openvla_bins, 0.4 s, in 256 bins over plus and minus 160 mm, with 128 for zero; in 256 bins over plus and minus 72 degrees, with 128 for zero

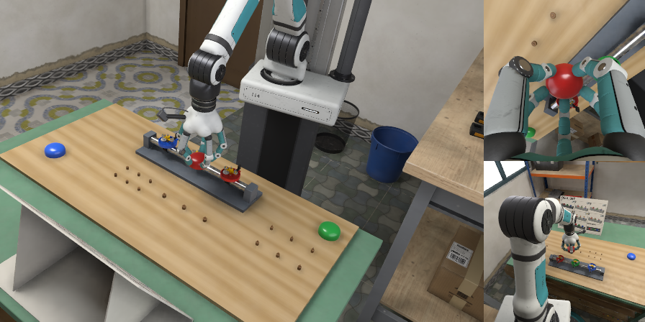R -113 -13 1148, -13 80 58, 73 -33 61, 48, tips 0 -32 146, 30 -10 146, 19 26 146, -19 26 146, -31 -10 146. Base. Camera 812, 12 -80 -58

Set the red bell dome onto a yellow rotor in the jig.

185 130 144 130 113 117 54 128 128 128 128 128 128 128 128 128 128 128 128 128 128 128 128 128 128
